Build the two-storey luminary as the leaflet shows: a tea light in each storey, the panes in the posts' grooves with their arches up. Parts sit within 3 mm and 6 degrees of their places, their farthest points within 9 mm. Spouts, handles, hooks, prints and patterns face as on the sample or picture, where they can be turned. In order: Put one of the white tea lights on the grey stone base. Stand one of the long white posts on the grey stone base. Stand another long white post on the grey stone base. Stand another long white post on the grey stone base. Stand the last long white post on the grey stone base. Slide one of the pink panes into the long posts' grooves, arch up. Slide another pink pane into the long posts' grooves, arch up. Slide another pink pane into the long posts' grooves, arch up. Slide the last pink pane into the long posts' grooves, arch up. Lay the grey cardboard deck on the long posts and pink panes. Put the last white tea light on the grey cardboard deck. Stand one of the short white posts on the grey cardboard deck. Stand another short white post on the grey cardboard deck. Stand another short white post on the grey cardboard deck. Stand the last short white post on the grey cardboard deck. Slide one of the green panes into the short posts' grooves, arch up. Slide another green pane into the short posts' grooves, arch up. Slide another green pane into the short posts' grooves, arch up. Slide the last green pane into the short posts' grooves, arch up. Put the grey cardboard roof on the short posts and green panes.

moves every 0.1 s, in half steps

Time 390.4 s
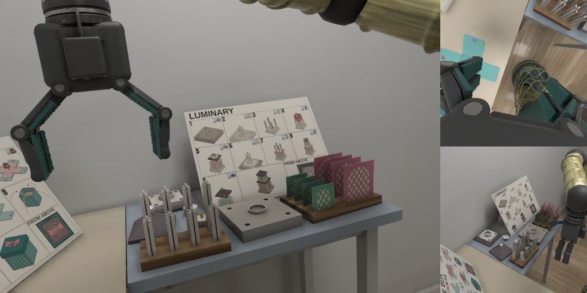C511 R465517334500600500594500535112e562463405

R500500500500500500460
R501502507500504500460
R501504520500508500460
R502508542500518500460
R503514566500528500471
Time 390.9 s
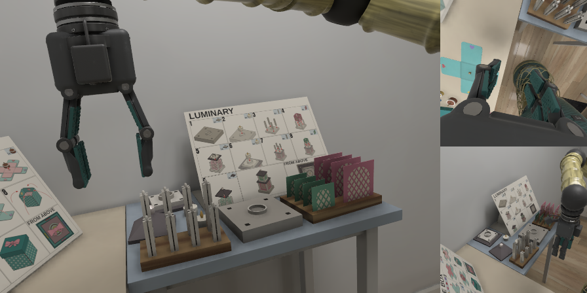C511 R466518341500600500597500525055e565463407

R505518582500534500500
R506518587500536500500
R506518587500536500500
R507518589500538500500
R507520589500538500500
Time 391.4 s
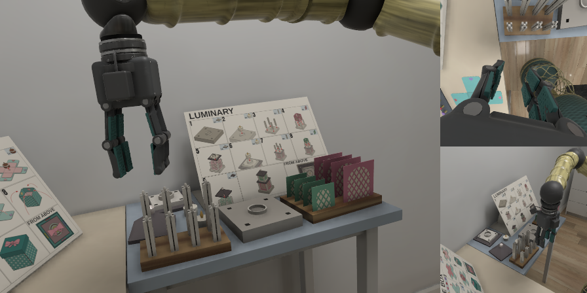C511 R467524365500600500599500490047e575465415

R505518588502538501500
R503518588502538501500
R506518587500536500500
R507520589501536498500
R505520588503538499500
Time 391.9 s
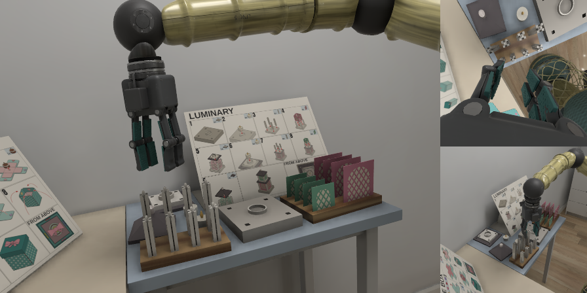C511 R469529390500600500590500455047e584467420

R506518587502538501500
R506518587500536500500
R505520588500536500500
R505518588502538501500
R506516587502538501500
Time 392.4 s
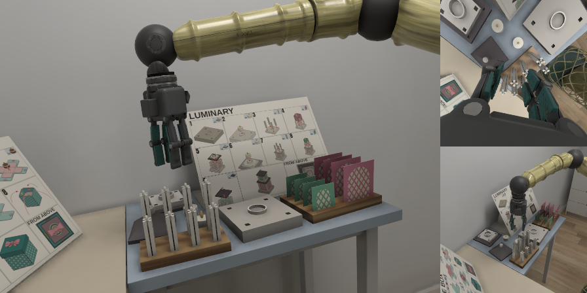C511 R470534414500600500568500426047e589470424

R506518587502536501500
R504520586502536501500
R506520587500538500500
R506528580500534500500
R505542571503526499500
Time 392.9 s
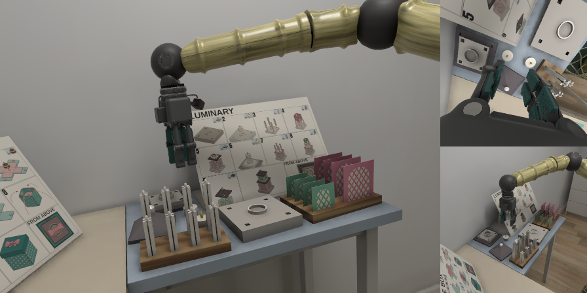C511 R472541438500600499539499408047e591474426

R503542551503514499500
R500534526
R500520511
R499506502502500501500
R500500500
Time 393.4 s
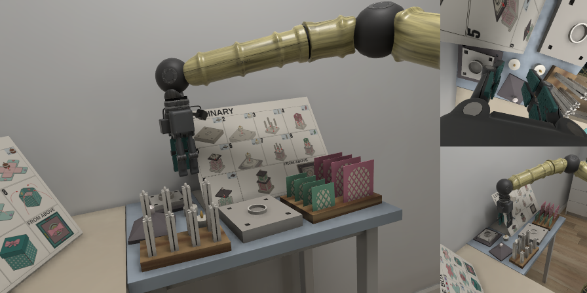C511 R472547443500600500536500407047e590479428

hold
hold
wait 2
R501490498
R499482497
R500484496
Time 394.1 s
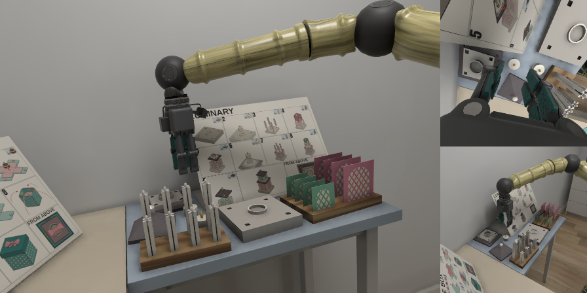C511 R472546443500600500536500407047e590478428

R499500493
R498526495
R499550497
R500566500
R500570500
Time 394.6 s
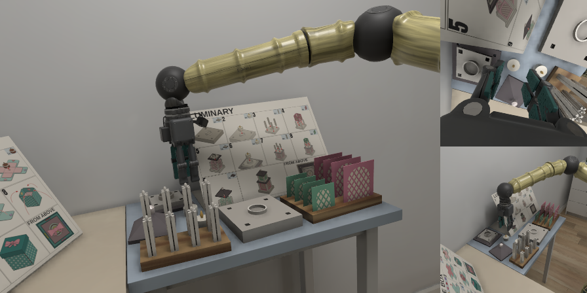C511 R472554442500600500536500407047e590482429

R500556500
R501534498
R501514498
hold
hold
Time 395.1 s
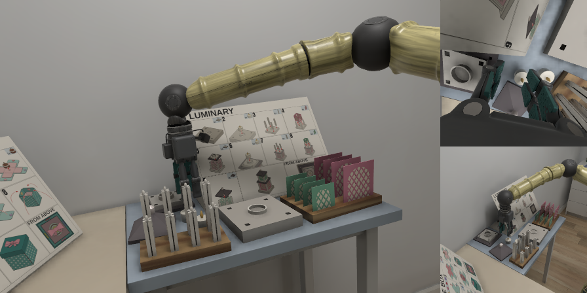C511 R472563442500600500536500407047e589486430

hold
hold
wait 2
R499500493500502500496
R497500486499504502500
R497498475499508502500
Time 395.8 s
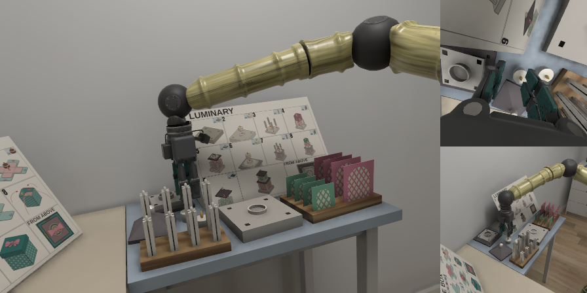C511 R471563440499600500533500406043e589486430

R496498468500508500500
R497500471500506500500
R497500481500506500500
R499500491
hold
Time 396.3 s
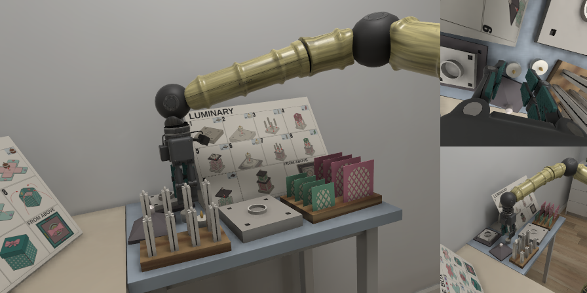C511 R471563435499600500529500404043e589484429

hold
hold
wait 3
R500510500
R500522500
R500538500
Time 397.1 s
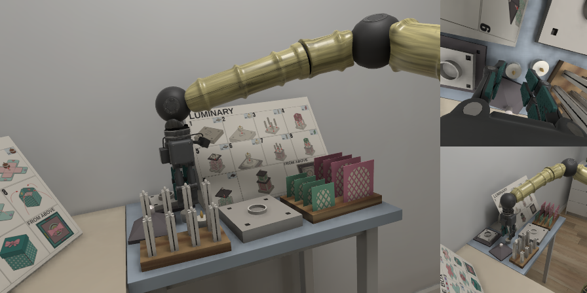C511 R471565435500600500529500404043e588485429

R500546500
R498538499
R499526497
R501514498
hold
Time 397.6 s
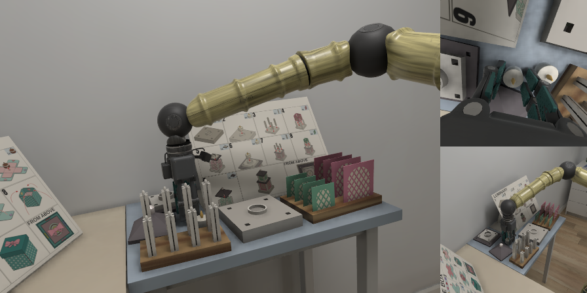C511 R471574435500600500529500404043e587489430

hold
R500500500500500500488
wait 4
R500500500500500500495
hold
hold
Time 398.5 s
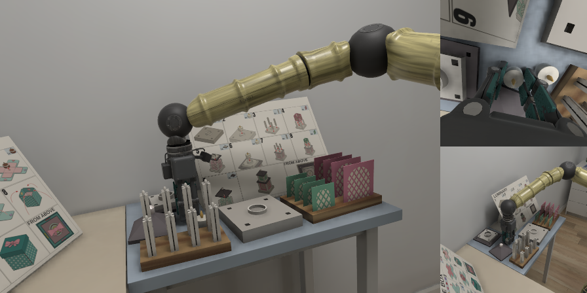C511 R471574435500600500529500404035e587489430

R500486500
R501472498
R508452497
R522440494
R551448486
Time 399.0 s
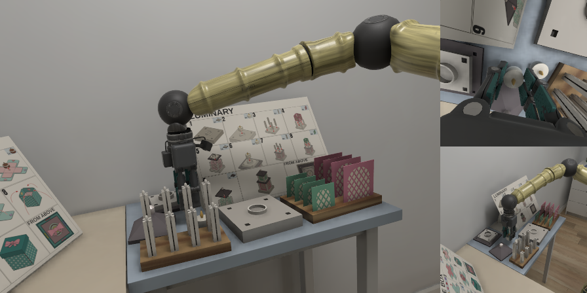C511 R473565434499600500529500404035e591484430

R578470478
R595482474
R602488473
R605490471
R602492473
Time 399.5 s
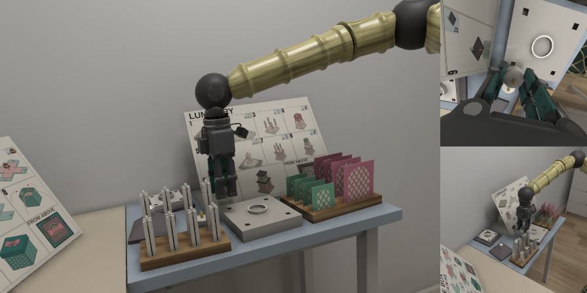C511 R498559427499600501529501404035e615476433

R588496475
R571502479
R542512487
R519520495
R505516498
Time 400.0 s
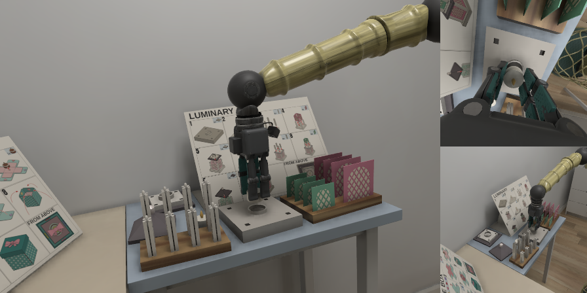C511 R514561423499600500529500404035e630474434

hold
hold
R500500500
hold
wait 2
R500506500
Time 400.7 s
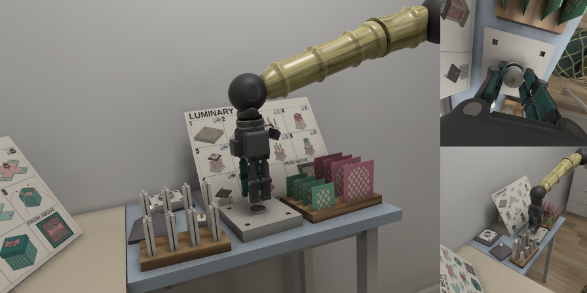C511 R514562423499600500529500404035e630474434

R500512500
R501514498
R501514498501500498500
R501512498
R498512499
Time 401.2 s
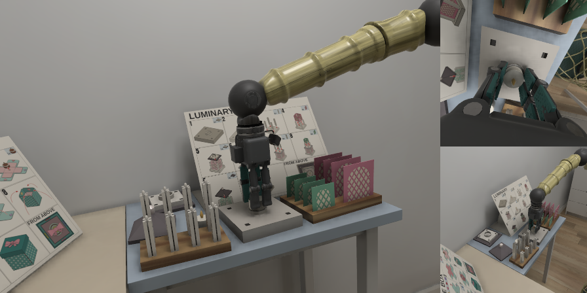C511 R515566423500600500529500404035e629476434

R498512499
R500510500
R500506500
hold
hold
R500502500500500500512
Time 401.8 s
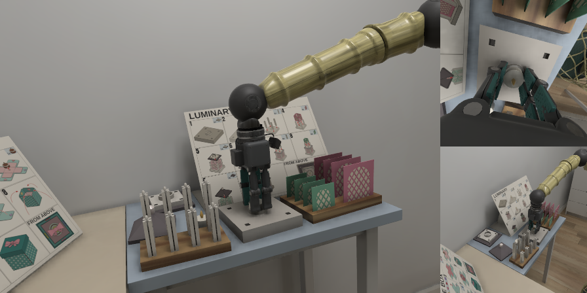C511 R515567423500600500529500404035e629477435

hold
hold
hold
hold
hold
R498490499
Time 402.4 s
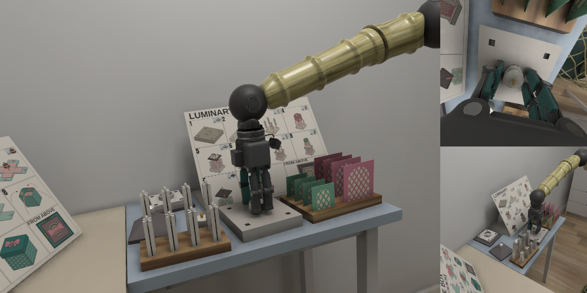C511 R515568423500600500529500404047e629477435

R498474499
R499452497
R497432497
R480422490500502500500
R461422480500502500483
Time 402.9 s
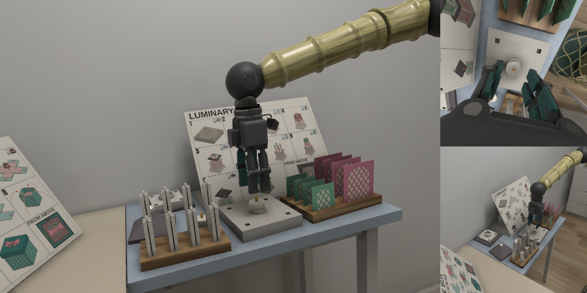C511 R513553422500600500528500404047e629470432

R437436468500502500500
R425452463500504500500
R422462459
R423464460500504500500
R436474467
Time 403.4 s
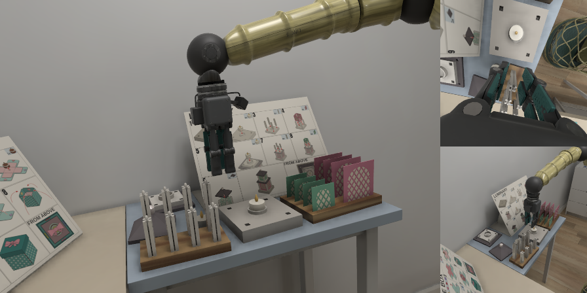C511 R493540412500600500525500403030e610462426

R454486475
R475504488
R490514494
R496512498
hold
